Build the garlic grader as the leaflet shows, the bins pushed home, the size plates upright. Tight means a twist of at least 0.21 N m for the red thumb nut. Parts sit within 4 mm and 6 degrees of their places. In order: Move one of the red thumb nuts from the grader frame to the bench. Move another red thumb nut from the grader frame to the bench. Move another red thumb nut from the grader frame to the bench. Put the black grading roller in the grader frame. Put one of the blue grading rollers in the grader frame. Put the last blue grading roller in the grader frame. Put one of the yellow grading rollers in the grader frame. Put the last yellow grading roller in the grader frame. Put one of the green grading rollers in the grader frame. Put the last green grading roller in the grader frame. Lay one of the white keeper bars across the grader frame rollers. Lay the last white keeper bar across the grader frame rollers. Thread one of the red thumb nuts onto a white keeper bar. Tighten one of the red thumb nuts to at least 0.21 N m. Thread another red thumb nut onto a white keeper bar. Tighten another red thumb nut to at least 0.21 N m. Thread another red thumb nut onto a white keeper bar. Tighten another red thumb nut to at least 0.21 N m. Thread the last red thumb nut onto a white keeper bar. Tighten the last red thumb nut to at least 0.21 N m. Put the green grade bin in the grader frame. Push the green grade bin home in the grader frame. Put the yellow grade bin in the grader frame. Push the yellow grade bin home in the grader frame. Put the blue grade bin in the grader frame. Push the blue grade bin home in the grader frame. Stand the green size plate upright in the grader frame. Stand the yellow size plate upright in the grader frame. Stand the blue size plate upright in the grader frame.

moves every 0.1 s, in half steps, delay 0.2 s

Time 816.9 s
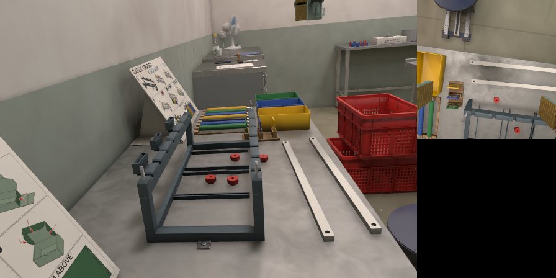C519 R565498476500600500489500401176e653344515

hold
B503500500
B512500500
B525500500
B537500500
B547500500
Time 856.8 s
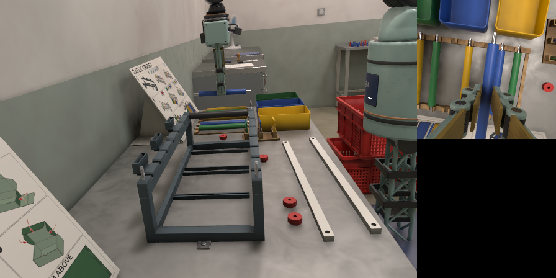C519 R508551556500600502489502401018e562362557

R490478390
R489478389
R490480388
R489480389
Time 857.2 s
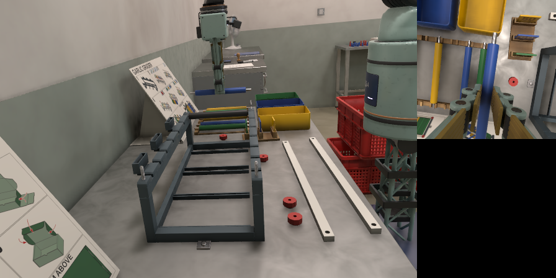C519 R506545532500600502489502401018e566360543

R487482387
R487484387
R489488386
R490492388
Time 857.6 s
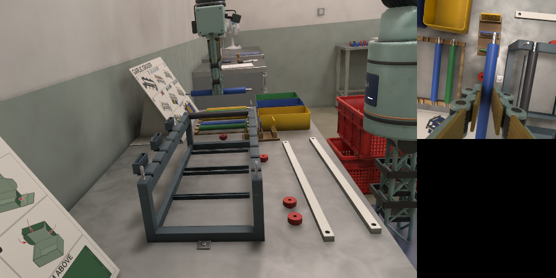C519 R504541509500600502489502401018e569360528

R490498388
R489506389
R490518402
R491528421
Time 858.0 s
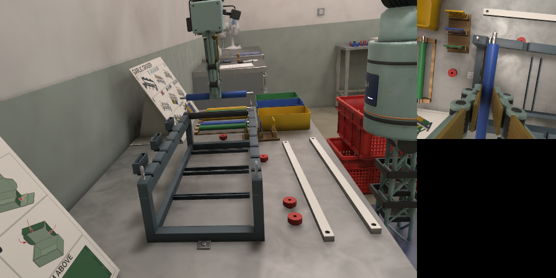C519 R502540485501600502489502401018e570363515

R495536450
R497532475
R498522494
hold
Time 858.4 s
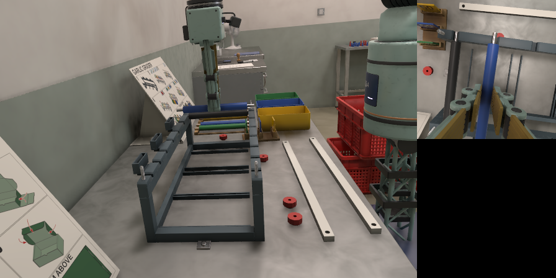C519 R501546470501600502489502401018e568370504

hold
hold
R501514502
R503528501
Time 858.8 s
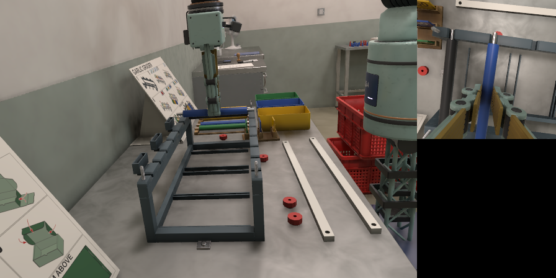C519 R500548470500600500489500401018e567371503

R500534500
R500526500
R500516500
R500508500500500500513
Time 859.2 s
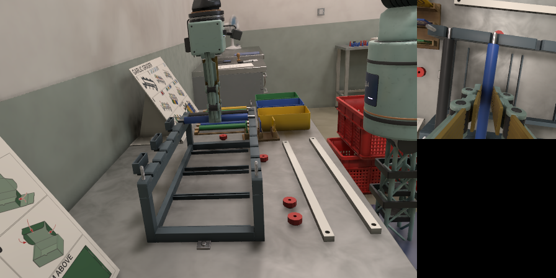C519 R501553470500600500489500401018e565374502

R500502500
hold
hold
hold
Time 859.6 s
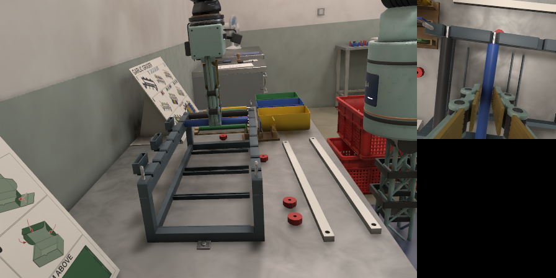C519 R500555470500600500489500401028e564376502

hold
R500478500
R502458506
R503454537
R506470571
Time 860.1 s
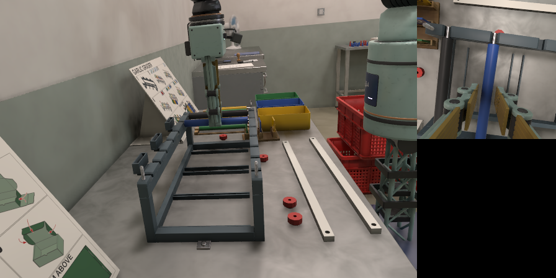C519 R500553470500600500489500401032e564375502

R507486595
R511496604500500500500
R509504608
R510506610
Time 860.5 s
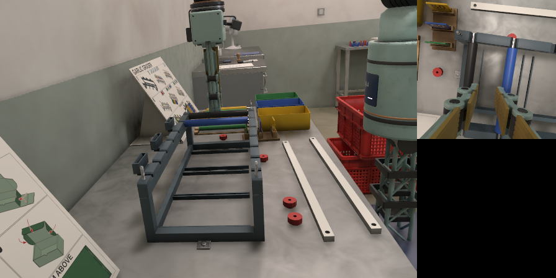C519 R502546483500600500489500401032e567367511

R510508610
R509510608
R509512608
R511514607
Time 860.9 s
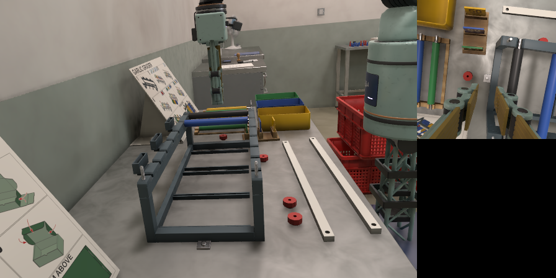C519 R504547506499600499489499401032e566364525

R510520605
R510526605
R509536601
R509546594
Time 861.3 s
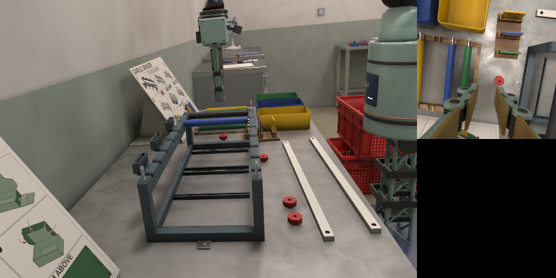C519 R506550529500600499489499401032e563363539

R507558573
R504562551
R502554528
R502538510
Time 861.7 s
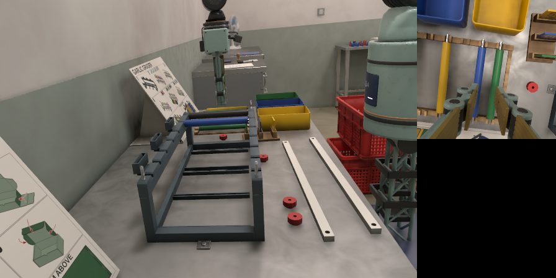C519 R508560548500600498489498401032e557368552

R501520502
hold
hold
hold
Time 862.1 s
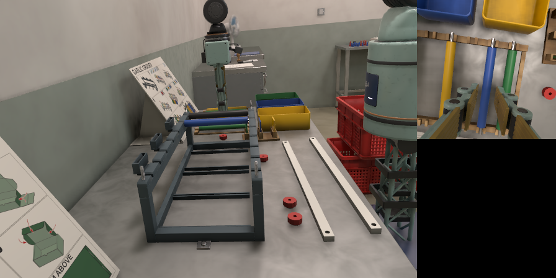C519 R508568552500600500489500401032e551374554

hold
R500516500
R499534498
R499544498
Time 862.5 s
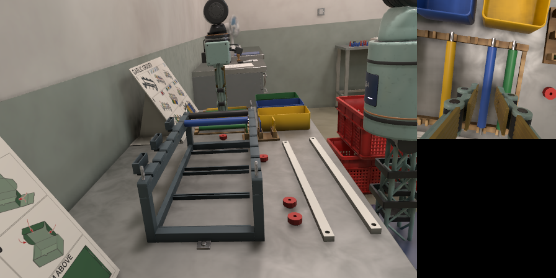C519 R508568552500600500489500401032e552374553

R499540498
R500534500
R500528500
R500518500
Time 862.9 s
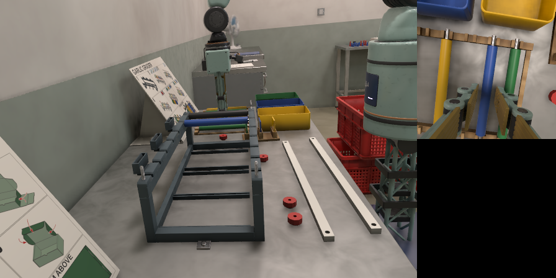C519 R508576552500600500489500401032e547380553

R500508500
R500502500
hold
hold
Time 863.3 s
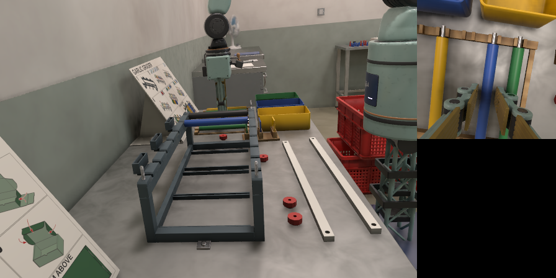C519 R508580551500600500489500401032e544384553

R500500500500500500479
hold
hold
hold
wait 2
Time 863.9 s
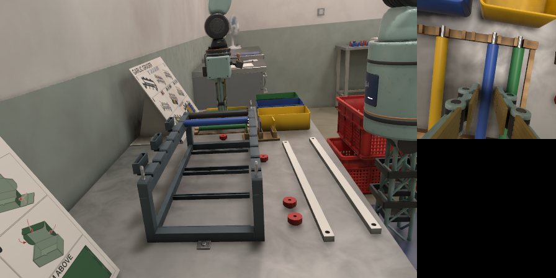C519 R508581552500600500489500401023e544384553

hold
hold
R500478500
R500452500
R501422502
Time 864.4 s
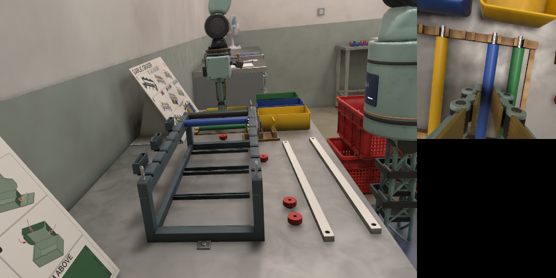C519 R508580552500600500489500401018e544384553

R501406497
R499398484
R496402466
R493420441
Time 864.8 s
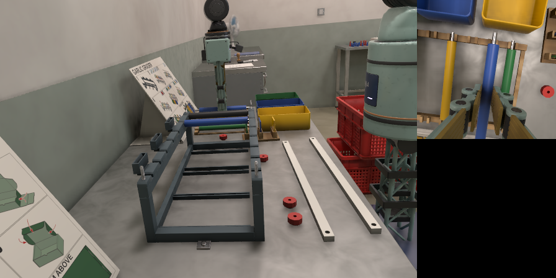C519 R508563551499600500489500401018e553372553

R492438418
R490454402
R490464398
R490472395
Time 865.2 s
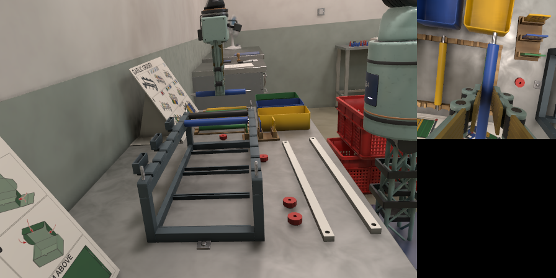C519 R507547537500600501489501401018e564361546

R489476393
R490482390
R490484390
R490488390
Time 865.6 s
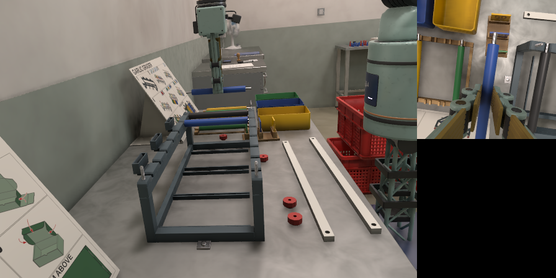C519 R504541515500600502489502401018e568359532

R491488392
R490490390
R488494391
R489498393
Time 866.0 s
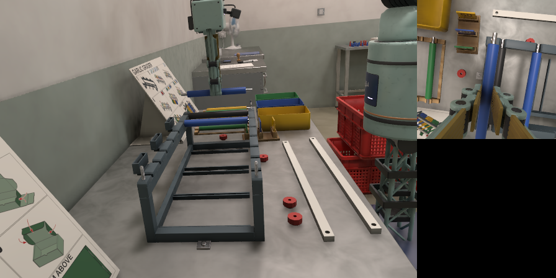C519 R502538492500600502489502401018e570361519

R489502393
R491508392
R492516396
R492526411
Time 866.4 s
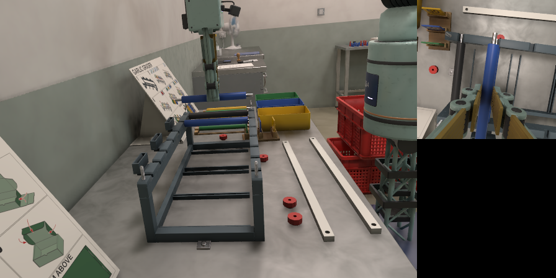C519 R500538469501600502489502401018e571366506

R493536430
R495540457
R496534481
R499520496
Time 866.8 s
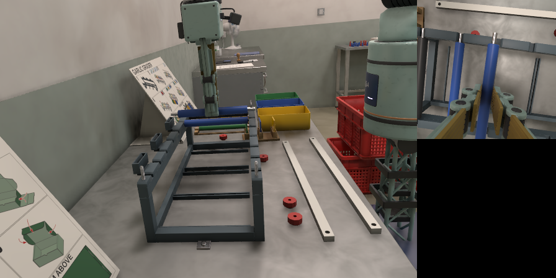C519 R499544451501600502489502401018e569374494

hold
hold
hold
R500514500
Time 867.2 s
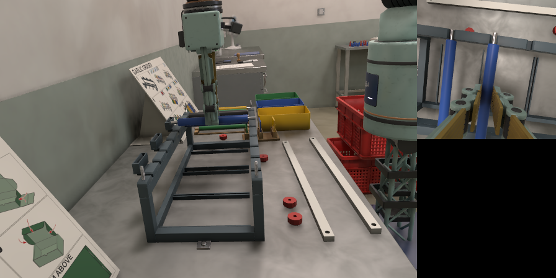C519 R499548450500600500489500401018e568377492

R500528500
R500532500
R500524500
R500514500
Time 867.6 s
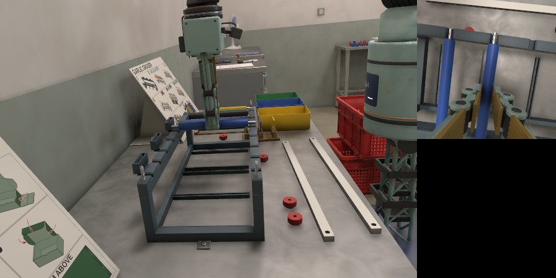C519 R499552450500600500489500401018e566379491

R500510500500500500513
R500504500
hold
hold
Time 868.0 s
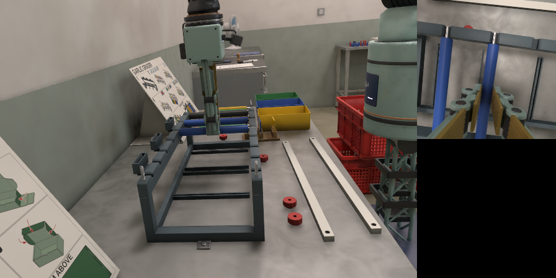C519 R499555450500600500489500401018e565381490

hold
hold
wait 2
R500478500
R501454504
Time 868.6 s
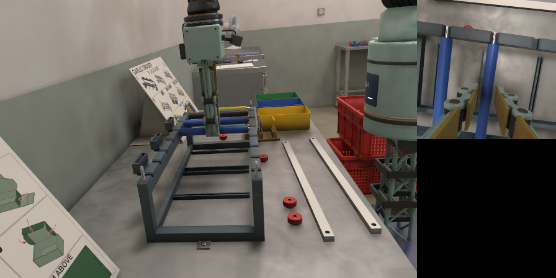C519 R499555450500600500489500401032e565381490

R503438525
R504442551
R507464580
R510488602
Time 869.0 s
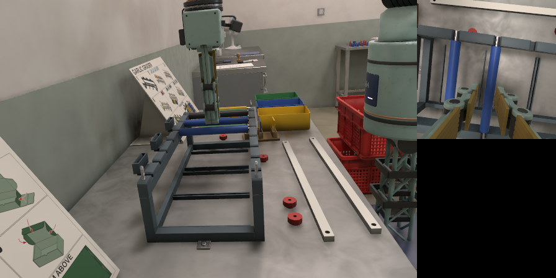C519 R499545453500600500489500401032e568376493

R510506610
R511508611
R511508611
R510510612
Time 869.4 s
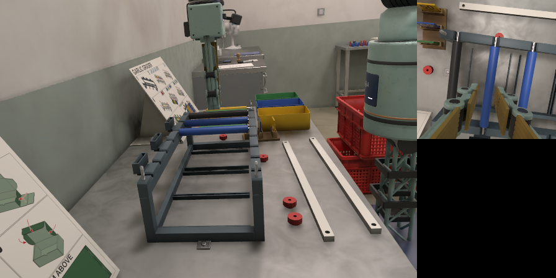C519 R501543475500600499489499401032e569368506

R509512611
R510514610
R510512610
R510512610
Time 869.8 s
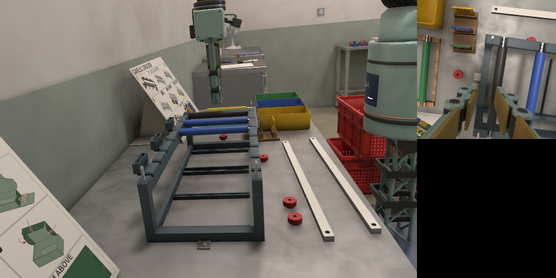C519 R503545498500600499489499401032e567364519

R510514610
R511516611
R510514610
R510516610
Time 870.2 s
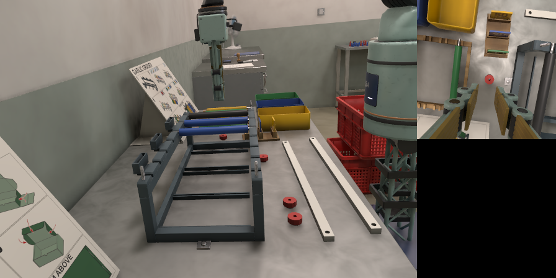C519 R505548522500600499489499401032e565362533

R509516608
R510518610
R510518610
R510518610
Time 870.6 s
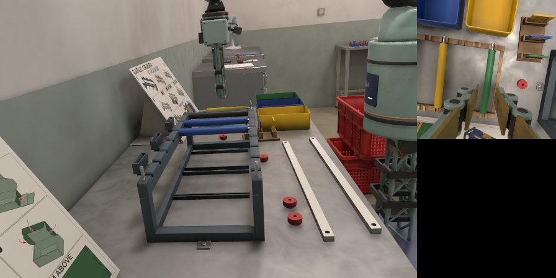C519 R508551545500600499489499401032e563362548

R510518610
R510520610
R510522610
R509524608
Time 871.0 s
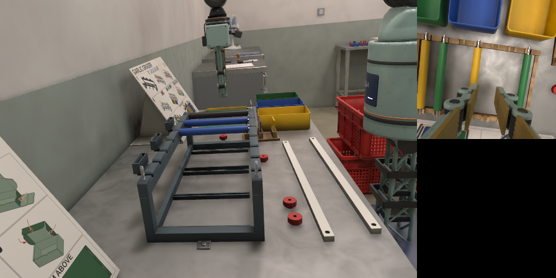C519 R510555568500600499489499401032e561364564

R509526608
R510528605
R508530592
R505532577
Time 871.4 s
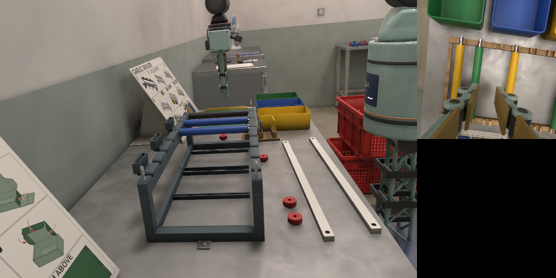C519 R512561591500600499489499401032e559367581

R503534554
R503528532
R501516512
R499506503
